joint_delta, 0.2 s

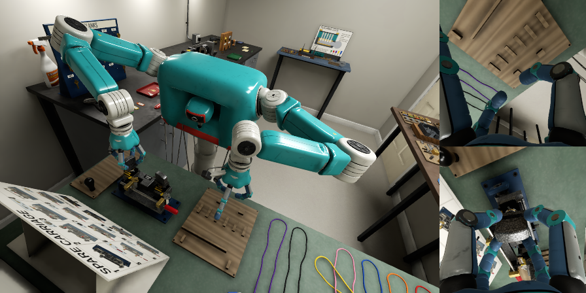R joints 110 42 -99 103 -69 69 139, 418 -87 153, 0 0 -100, -43 90 0, 41, tips 0 -27 123, 28 0 123, 0 28 123, -29 0 123. L joints 69 71 -52 124 -83 97 -22, 373 271 170, 1 0 -100, 0 -100 0, 27, tips 0 20 111, 95 0 110, 0 -20 111, -96 0 109. Torso joints 499. Base. Camera 750 343 661, -73 -26 -64, -43 89 14

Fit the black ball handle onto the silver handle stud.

R502500502500503503500501t500500500i500500500m500500500r501500500 L500500500500500500500499t500500500i502500499m500500500r500500501 B500500500
